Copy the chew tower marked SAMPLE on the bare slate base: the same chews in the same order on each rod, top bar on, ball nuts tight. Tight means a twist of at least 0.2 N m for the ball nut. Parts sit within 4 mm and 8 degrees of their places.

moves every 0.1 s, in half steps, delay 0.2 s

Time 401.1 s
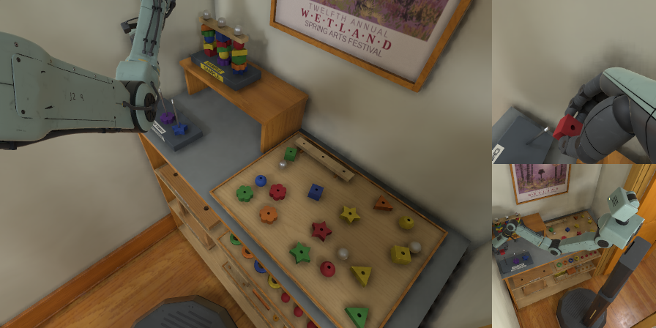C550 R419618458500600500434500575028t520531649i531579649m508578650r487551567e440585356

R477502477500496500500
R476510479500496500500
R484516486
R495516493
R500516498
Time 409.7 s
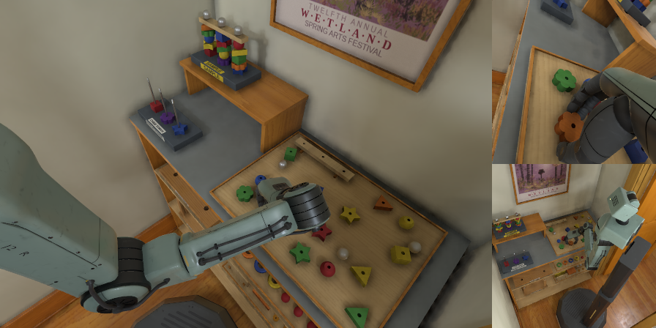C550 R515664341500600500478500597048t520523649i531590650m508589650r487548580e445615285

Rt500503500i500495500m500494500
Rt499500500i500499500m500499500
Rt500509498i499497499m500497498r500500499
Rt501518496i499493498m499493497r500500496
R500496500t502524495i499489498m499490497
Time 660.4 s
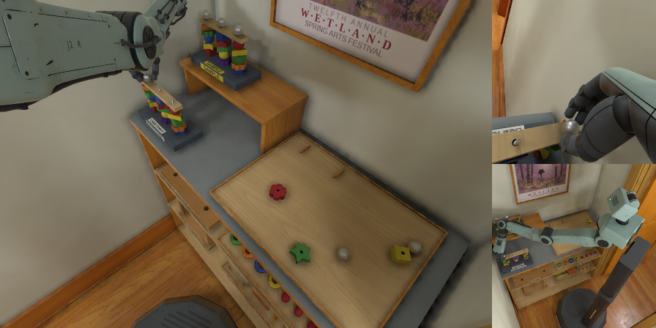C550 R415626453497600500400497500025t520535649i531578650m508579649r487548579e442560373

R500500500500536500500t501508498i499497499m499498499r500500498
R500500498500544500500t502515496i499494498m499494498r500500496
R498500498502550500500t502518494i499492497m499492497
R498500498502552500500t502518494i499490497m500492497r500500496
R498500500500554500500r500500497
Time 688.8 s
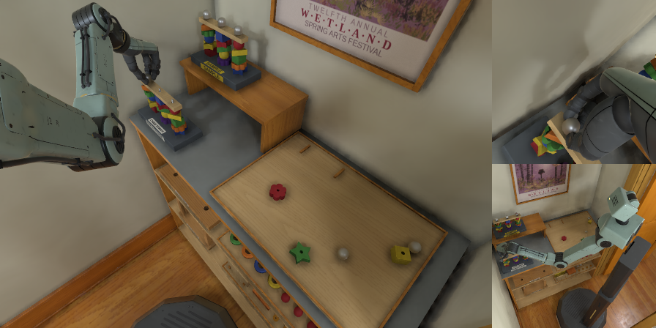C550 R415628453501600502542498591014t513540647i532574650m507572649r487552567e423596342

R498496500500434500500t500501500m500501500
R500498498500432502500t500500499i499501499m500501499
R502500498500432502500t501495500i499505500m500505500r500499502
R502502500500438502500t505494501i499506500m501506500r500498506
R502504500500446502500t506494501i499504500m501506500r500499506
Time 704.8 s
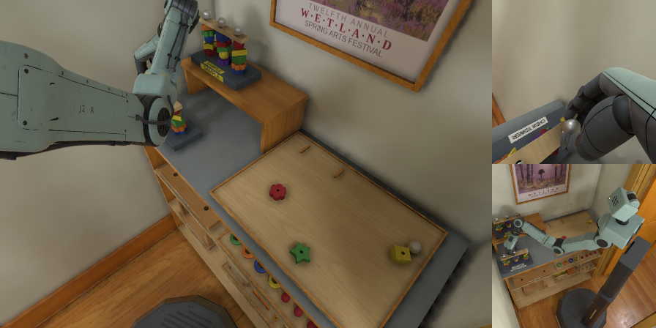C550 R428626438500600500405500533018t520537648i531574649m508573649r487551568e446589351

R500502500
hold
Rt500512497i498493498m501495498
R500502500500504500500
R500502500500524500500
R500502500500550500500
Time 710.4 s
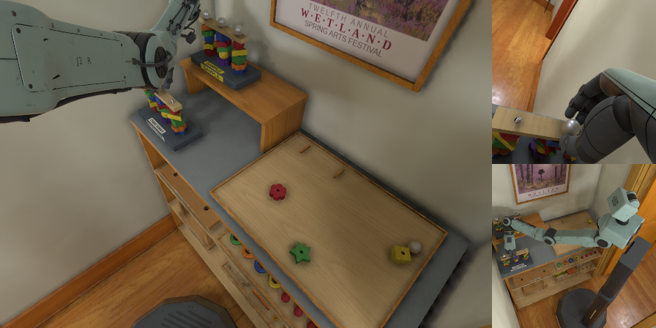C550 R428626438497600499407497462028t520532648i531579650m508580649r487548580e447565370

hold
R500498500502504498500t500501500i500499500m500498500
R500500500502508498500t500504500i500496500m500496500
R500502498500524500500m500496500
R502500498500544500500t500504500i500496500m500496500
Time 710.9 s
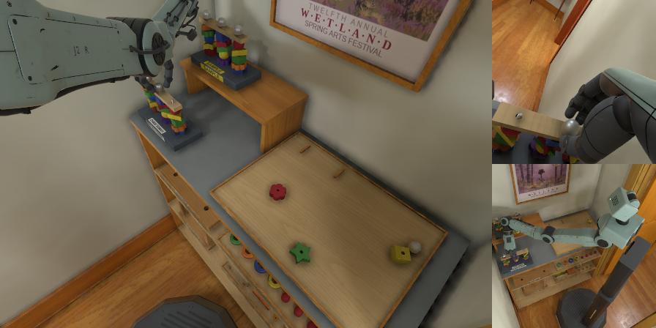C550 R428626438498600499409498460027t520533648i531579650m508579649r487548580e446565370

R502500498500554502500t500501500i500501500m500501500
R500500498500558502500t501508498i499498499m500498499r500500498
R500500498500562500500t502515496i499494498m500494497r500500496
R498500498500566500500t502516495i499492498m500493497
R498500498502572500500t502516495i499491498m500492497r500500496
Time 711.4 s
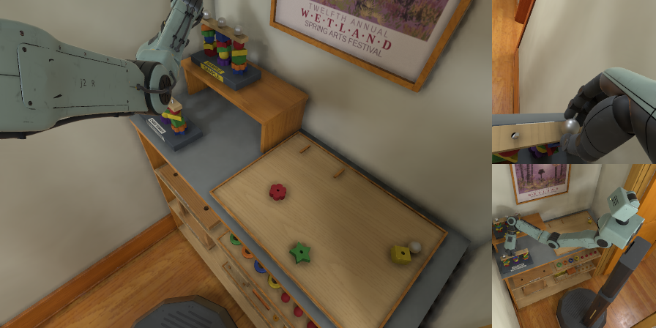C550 R429626438498600500400498504020t519536648i531576649m508576649r487548578e448583357

R498500498502576500500r500500497
R496500498502578500500r500500497
R496500500500578500500m499492497r500501497
R498500500500576500500t503516495r500501497
R498500500502574500500
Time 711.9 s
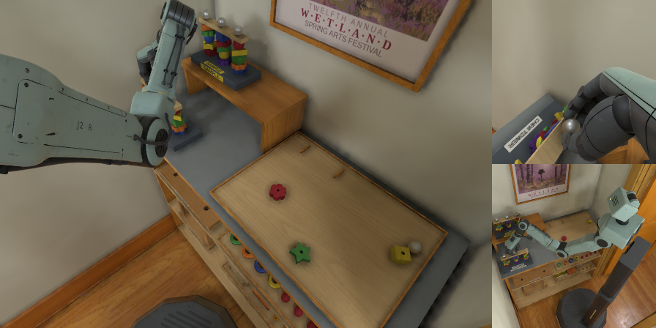C550 R429626438498600502422498563018t518538648i531574649m508575649r487548573e445597341

R498500500502572498500r500501497
R498500500500570498500
R498500500500570498500
R498500502500572498500t503516496r500502499
R498500502500572498500
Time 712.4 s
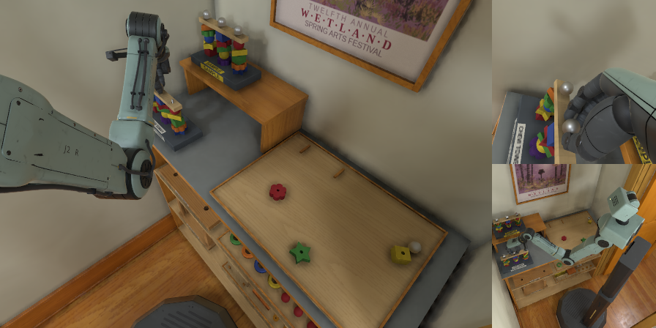C550 R428626438499600502482497598018t519538648i531574650m508574649r487550569e437605329

R498500502500572498500
R498500502500572498500
R498500502498574498500t503514496i498493498m500494498
R498500502498576498500t503513496
R498500502498578498500t503512497
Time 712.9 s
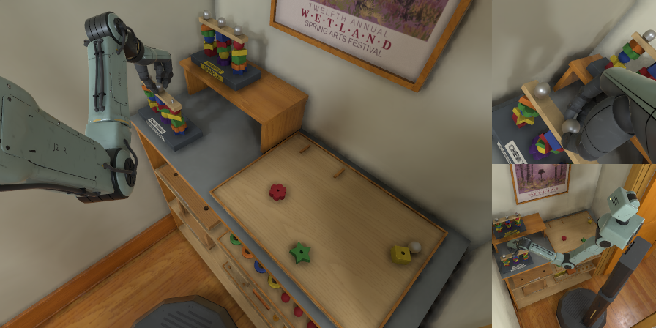C550 R428626438500600503555497584018t519538648i531574650m508574649r487552568e427603331

R500500502498576498500t503511497i499494498m500495498
R500500502498568498500
R500500502498550498500m500496499
R500500500498524500500
hold
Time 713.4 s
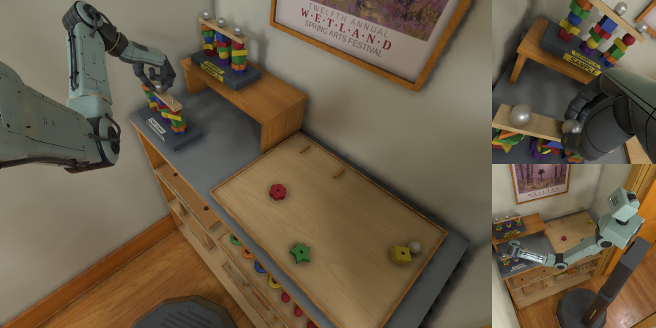C550 R428626438502600502594497535018t519537648i530575650m508574649r487552568e420595342

hold
R500500500498496500500t502509497i499495498
R500498500498492500500t500504499i500498499m500499499
R500498500500476500500t499500500i499500500m500501500
R500498500500456500500t500499500i500501500
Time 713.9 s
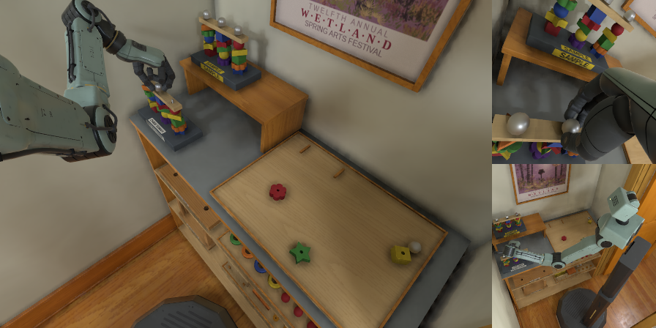C550 R428626438502600501597497526018t520537648i531575650m508574649r487552568e419593345

R500498498500438500500t500499500m500501500
R502500498500426500500t500499500i500501500m500501500
R502502498500422500500t500498500i500502500m500502500
R502500498502424500500m500502500
R500500500502426500500i500501500
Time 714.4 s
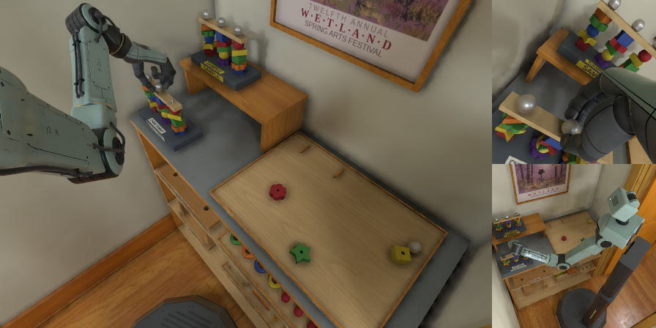C550 R428626438502600501570498572023t519535648i530577650m507577649r487552568e426602333

R500502500500428502500m500501500r500498505
R502502500500428502500i500501500r500499506
R502500498502428502500t500499500m501501500r500499506
R502500498500428502500r500499506
R502500500500428502500r500498505
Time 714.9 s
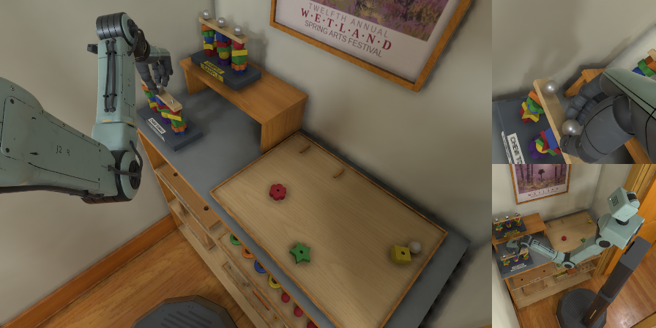C550 R428626438501600502513497599026t519534648i530579650m508579650r487550572e433605328

R502502502500430502500r500498504
R502502502500428502500
R502500500498426502500r500500501
R502500500498424502500r500500501
R500500500498422502500
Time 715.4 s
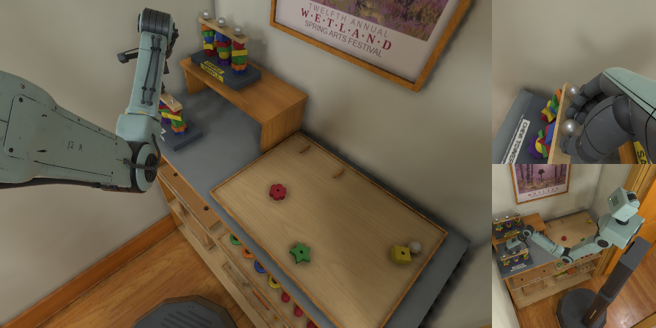C550 R428626438499600503441497581028t519533648i531579650m508579650r487548579e443600337

R500500500498422502500
R502498500498422500500
R500498500498428500500
R498498502498434502500
R500498500498438500500
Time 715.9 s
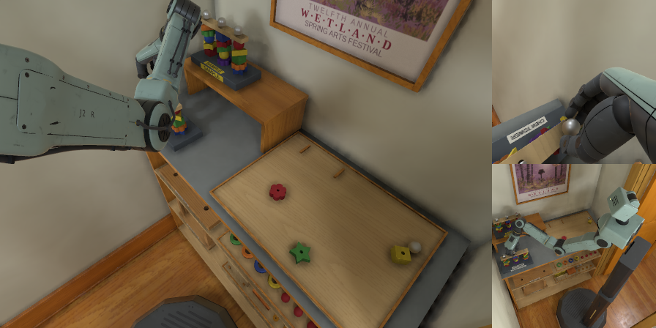C550 R429626438498600502402498520028t519533648i531579650m508579650r487548580e448585355

R500498500498444500500
R500498500498450500500
R500498500500454500500
R500498500500470500500
R500498500
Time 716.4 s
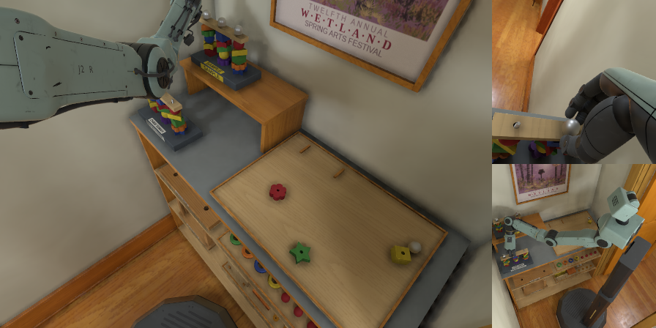C550 R428626438497600499406497466028t519533648i531579650m508579650r487548580e447566370

hold
R500500500500500498500
R500500500
hold
R500500500500504500500t500503500i500497500m500496500
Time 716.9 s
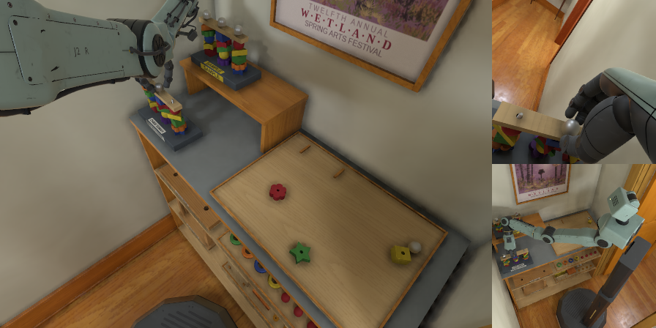C550 R428626438498600499409498458028t519533648i531579650m508579650r487548580e446563371

R500500500500508500500t500504500i500496500
R502500498500522500500i500496500m500496500
R502500498500538500500t501500500i500501500m499500500
R500500498500550502500t501506499i500498500m499498499r500500498
R500500498500558502500t502513496i499495498m499494497r500500496
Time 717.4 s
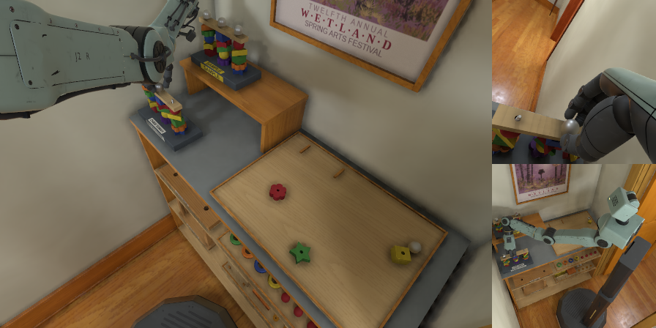C550 R428626438498600499406498466022t519535648i531576650m508576650r487548580e447567369

R500502498500562500500t502517495i499492498m500492497
R498502498500564500500r500500496
R498500498502570500500t502516496i499492498m500492498r500500497
R498500498502576500500r500500497
R498500498500578500500m500492497r500501497
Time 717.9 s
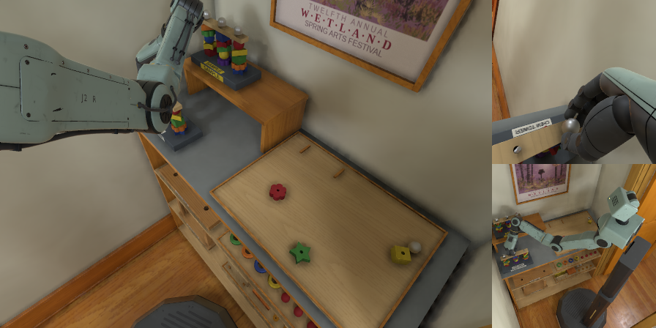C550 R429626438498600500404498527018t519538648i531575649m508575649r487548575e447590350

R498502500500578500500r500501497
R498502500502576500500t503513496i499494498m500493497r500501497
R496502500502574498500r500501497
R496502500500574498500t502512497m500494498
R498502500500572500500i499495499r500501498
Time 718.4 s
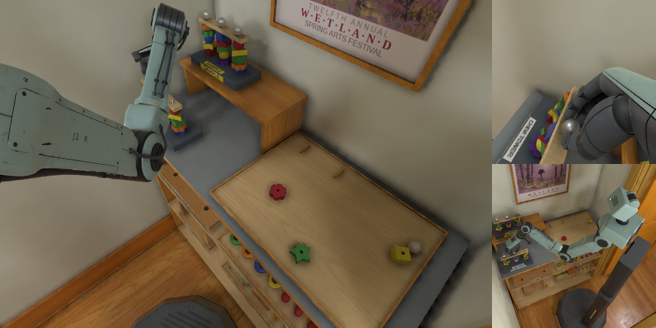C550 R429626438498600502447497585018t519538648i531575649m508575649r487549570e441602333

R498502500500570498500r500502499
R498502500500570498500
R498502500500572498500
R498502502500572498500t502511497
R498502502500574498500t502510497m499495498
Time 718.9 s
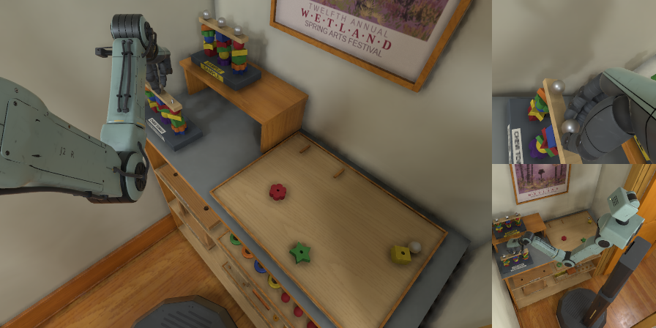C550 R428626438499600503506497600019t519537648i531575650m508575650r487552568e435605328

R498502502498574498500i499495498
R498502502498576498500t502509497i499496498
R498502502498578498500t502510497i499495498m500495498
R498500502498576498500t502514496i499494498m500494497
R500500502498570498500t503516495i499492498m500493497
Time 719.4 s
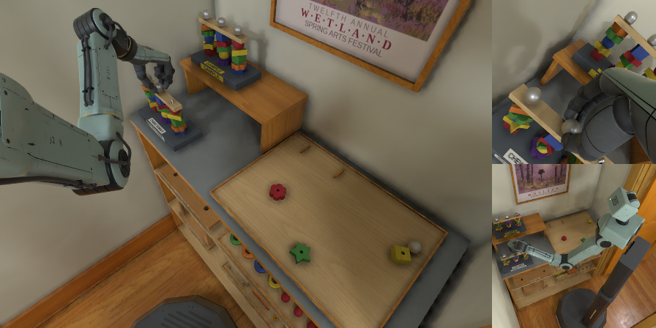C550 R428626438501600503575497566019t519537648i531575649m508574649r487552568e424600336

R500500502498556498500
R500498502498528498500t503517495m500493497
R500498500498508500500m500492497
hold
Rt503513497i498494498m500494498
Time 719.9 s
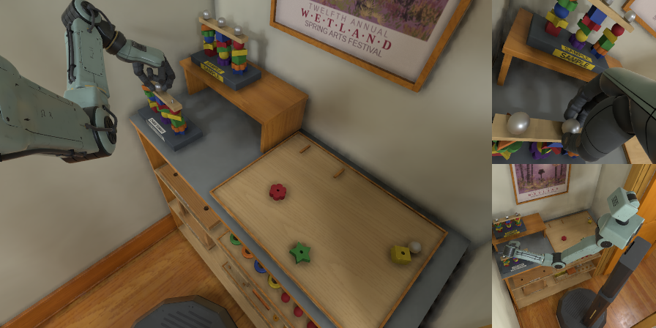C550 R428626438503600502597497525018t519538648i531575649m508574649r487552568e419592345

Rt502507498i499497499m500497499
R500500500500496500500t500502500i500499500m500499500
R500498500500488500500t500500499i501500500m500500499
R500498500500472500500t500499500m500501500
R500500500500452500500i500501500
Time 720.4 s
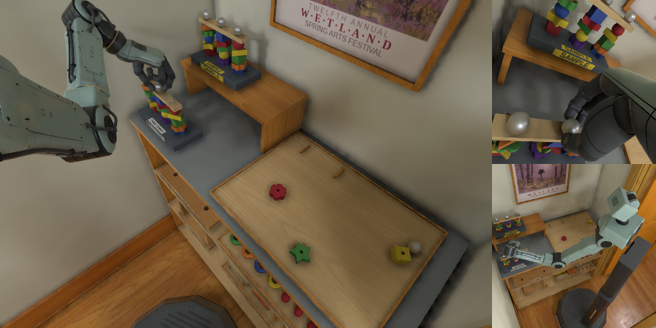C550 R428626438502600501596497528020t519536648i531576650m508575650r487552568e420593344

R500500500500436500500t500499500m500501500
R502500498500426500500i500502500
R502500498500422500500m500501500
R502500498502424500500
R502502500502426500500
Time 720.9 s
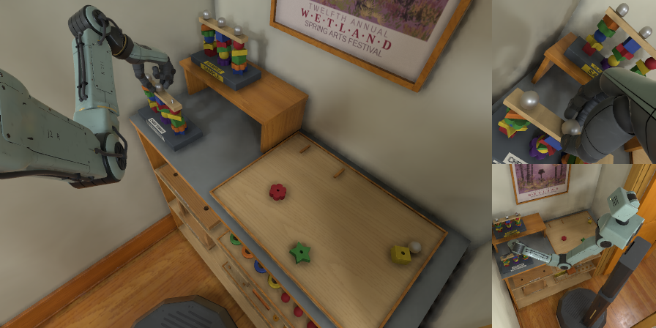C550 R428626438502600501568498573023t519535648i532577650m508577649r487552568e425601335

R500502500500428502500
R500500500500428502500
R502500500500428502500
R504502500500430502500
R502500500500430502500
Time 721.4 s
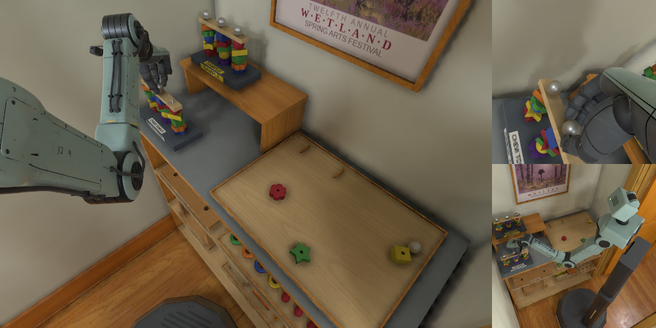C550 R428626438501600503497497600024t519535648i532578650m508577650r487552568e435605328

R502500500500428502500
R502500500500426502500
R502502500498426502500
R502500502498424502500
R502500502498422502500
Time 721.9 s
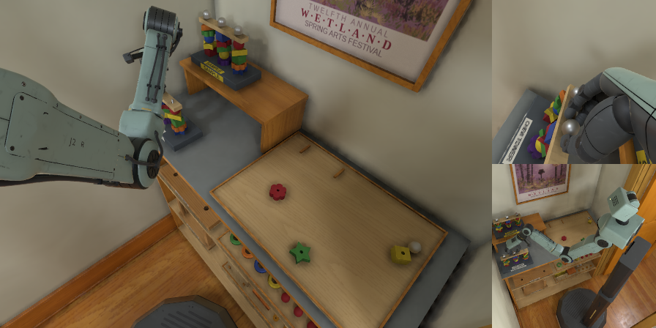C550 R428626438500600503439497579024t519534648i532578650m508577650r487552568e441602334

R500500500498422502500
R500498500498424502500
R500498500498430500500
R500498500498436500500
R498498500498438500500i499500500m500501500r500498504
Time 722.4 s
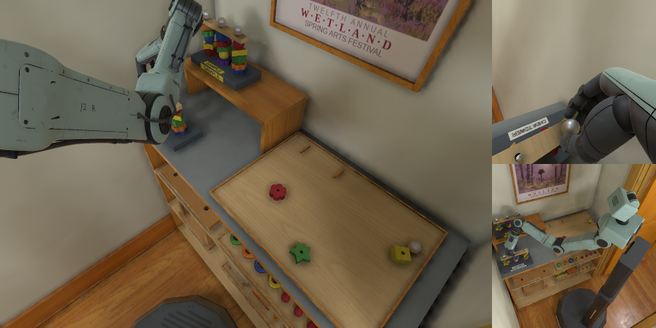C550 R429626438498600502401498512024t519534648i532578650m508577650r487552568e448584355

R500498500498444500500t500499500i499501500m500502500r500498506
R500498500498452500500
R500498500498458500500r500499503
R500498500500472498500r500499504
Rr500499505
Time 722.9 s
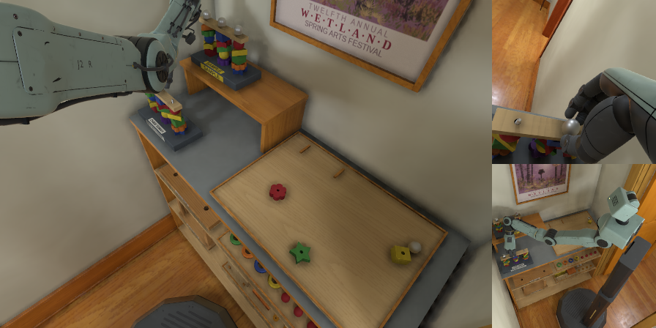C550 R428626438497600499408497462026t519534648i531579650m508579650r487550574e447565370

Rt501499501
Ri500501500r500500503
R500500500i500500501m500499500
R500500500498504500500t500504500i500496500m500496500
R498500500498508502500t500505500i500495500
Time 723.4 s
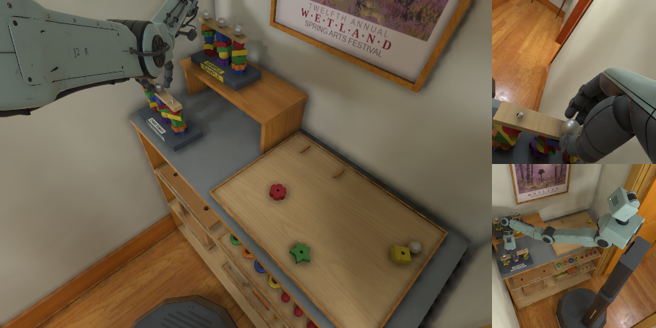C550 R429626438498600500409498458028t520533649i531580650m508579650r487549579e446563371

R500502500500522500500t500502500i500498500m501500500
R500502498500540500500t500507498i500498499m500499499r500500499
R500500498500550500500t501513496i499494498m500496498r500500496
R500500498500556500500t502518494i499492497m499492497
R498498498502560500500r500500496
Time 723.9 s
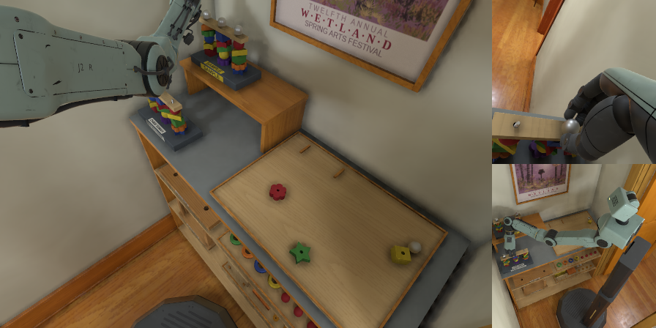C550 R429626438498600499401498484020t518537648i531575650m508576649r487549578e448574364

R498498498502562500500t503517495i498491498r500500497
R498498498502570502500r500500497
R498498498502576502500r500501497
R498498498500578500500r500501497
R496498500500578500500
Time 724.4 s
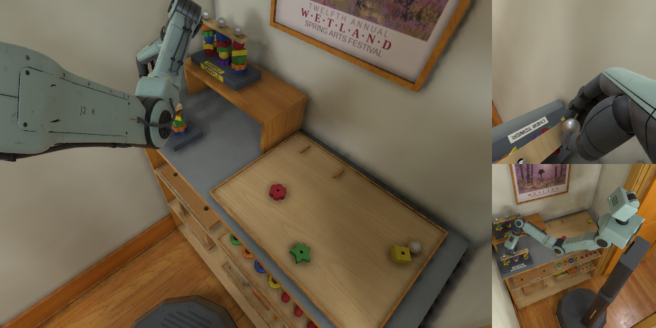C550 R429626438497600501411497546018t518538648i530575650m508575649r487549572e446593346

R496498500500576498500t503514496i499492497m500495498r500501497
R496498500502574498500r500501497
R498498500502574498500t503513496
R498498500500572498500t503514496i499493498r500501499
R496498500500570498500t503515496
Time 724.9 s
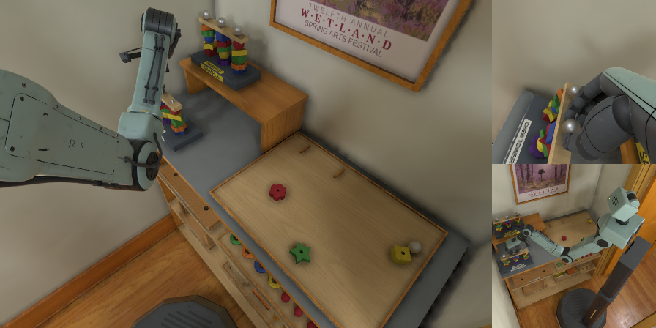C550 R428627438498600502458498591018t518538648i530575649m508575649r487551568e441602333

R498498500502572498500
R498498500502572498500
R498498502500572498500
R498498502498572498500
R498498502500574498500
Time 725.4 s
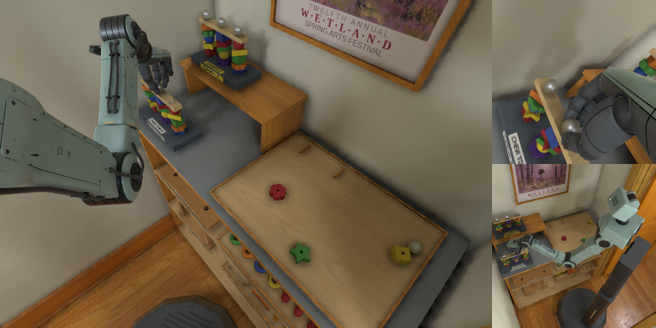C550 R428627438500600503532498595018t519538648i531575650m508575649r487551568e431605328

R498498502500576498500t503513496
R498498502498578498500
R500498504498578498500
R500498502498570498500
R500498502498556498500
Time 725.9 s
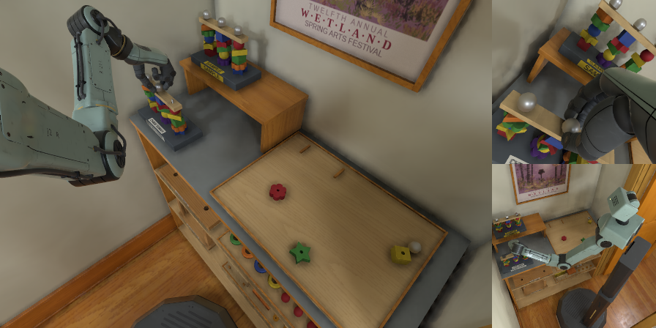C550 R428627438501600502587498549018t519538648i531575650m508575649r487551568e422598339

R500498502498532498500
hold
hold
R500498500500498500500t502510498i499494499m500496499
R500498500500492500500t500503500i500498500m500499500
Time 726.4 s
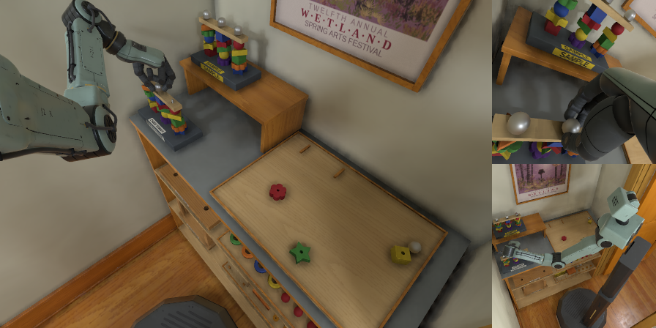C550 R428627438503600501597497525018t519538648i531575650m508575649r487551568e419592345

R502498500500474500500t500499500i500500499m500501500
R502498500500456500500i500501500
R500498498500440500500t500500499i500501500
R500500498500426500500t500500499i500501500m500501499
R502500498500422500500t500499500i500502500m500502500
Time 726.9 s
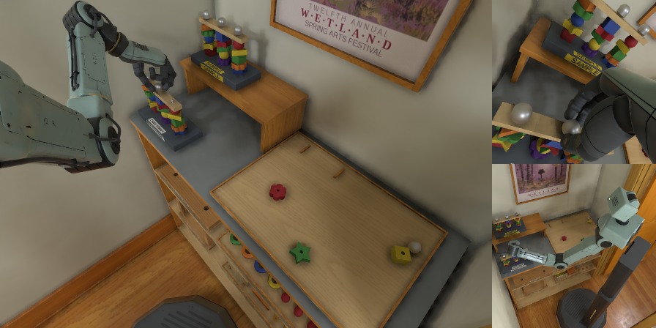C550 R428626438502600501588497548022t519535648i531576650m508576649r487551568e421596341

R502500498500424502500m500502500
R500502498500426502500m500501500
R500502500502428502500t500499500r500499503
R502500500502428502500i500501500m500501501r500499506
R502500498500428502500r500499506
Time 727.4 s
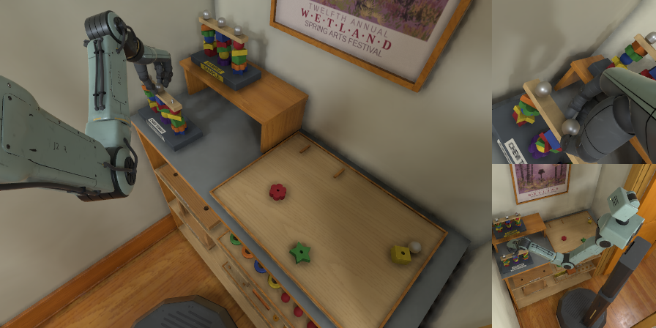C550 R428626438501600502527498596025t519534648i531578650m508578649r487551568e431605328

R502500500500428502500t501499500r500499506
R502500502500428502500r500499505
R502502500500430502500r500498505
R502502500500428502500r500499503
R500500500500426502500
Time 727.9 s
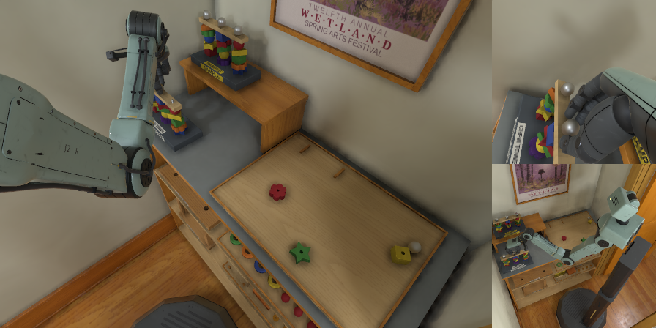C550 R428626438500600503460497592027t520533648i531579650m508579650r487549578e440603332

R502500500498424502500
R502500500498422502500
R500500502498420502500
R500500502498422502500
R500498500498428502500
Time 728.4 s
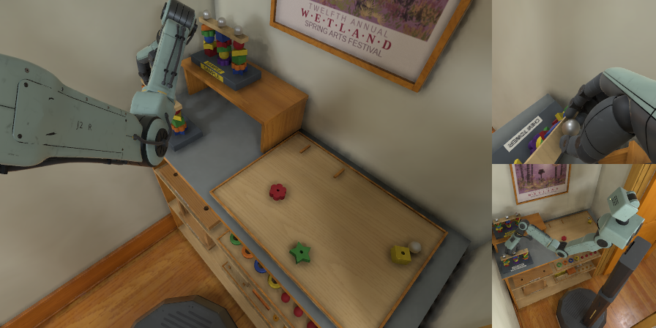C550 R428627438498600502409497541027t520533648i531579650m508579650r487548579e446592347

R500498500498434500500
R500498500498438500500
R500498500500444500500
R500498500500450500500
R500498500498456500500
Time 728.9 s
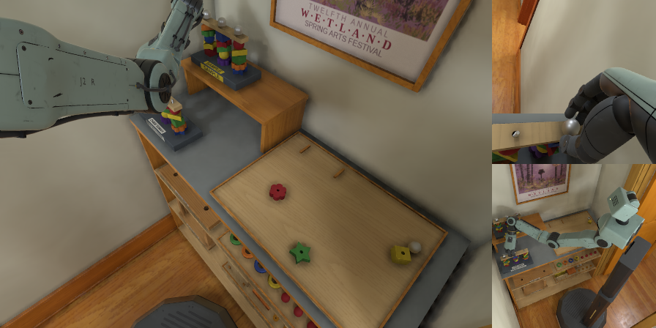C550 R428627438497600500402497480027t520533648i531579650m508579650r487548579e448573365

R500496500498470500500
R500498500
hold
hold
R500500500502504498500i500499500
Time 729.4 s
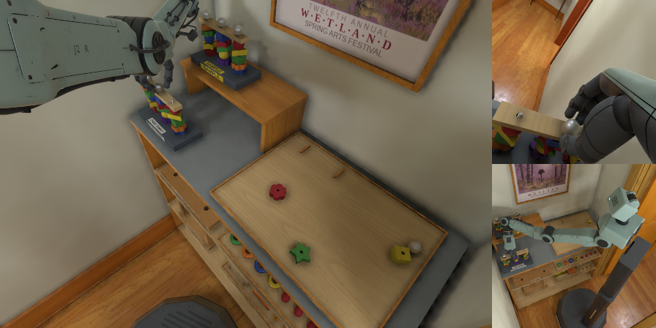C550 R428626438497600498409497458027t520533648i531579650m508579650r487548579e446562372

R500500500502510498500t500503500i500496500m500496500
R500500500500526500500i500495500m500495500
R500500500500542500500t500503500
R500502496500552500500t500500501i500499500
R500500496500558502500t501505499i499497499m500498499r500500499
